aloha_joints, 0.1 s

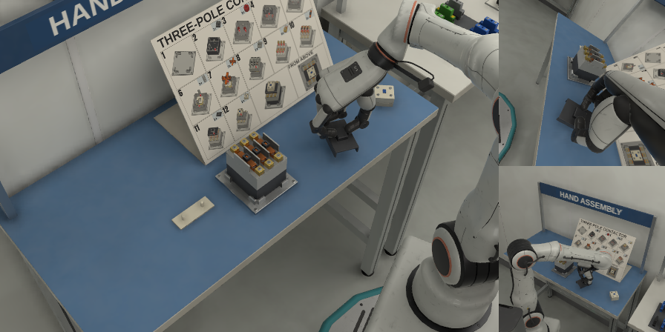R joints 51 -4 121 15 84 -134, 395 -199 50, 0 0 -100, 73 68 0, 7, tips 25 46 155, 26 84 157, 9 64 89, -14 60 80, -31 59 72. Torso joints 337. Base. Camera 148 713 1115, 28 -55 -79, -89 -45 0
[0.883, -0.075, 2.118, 0.269, 1.467, -2.342, 0.05, 0.025, 0.046, 0.155, 0.026, 0.084, 0.157, 0.009, 0.064, 0.089, -0.014, 0.060, 0.080, -0.031, 0.059, 0.072, 0.337, 0.000, 0.000, 0.000]

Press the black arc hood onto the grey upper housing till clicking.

[0.881, -0.112, 2.069, 0.224, 1.543, -2.306, 0.00, 0.026, 0.057, 0.150, 0.027, 0.074, 0.151, 0.009, 0.064, 0.089, -0.015, 0.062, 0.079, -0.031, 0.059, 0.072, 0.337, 0.000, 0.000, 0.000]
